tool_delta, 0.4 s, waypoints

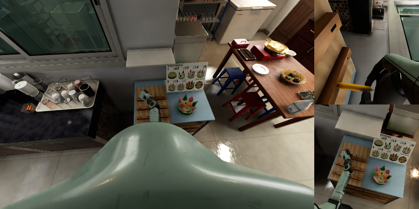R -99 849 624, 18 54 82, -94 -14 30, 1, tips 22 40 128, 25 68 131, 8 52 79, -14 50 70. Camera 952, 0 86 50, 100 0 0

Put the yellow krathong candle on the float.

R465503478500500500499t500504499i500497499m500501500r500501498
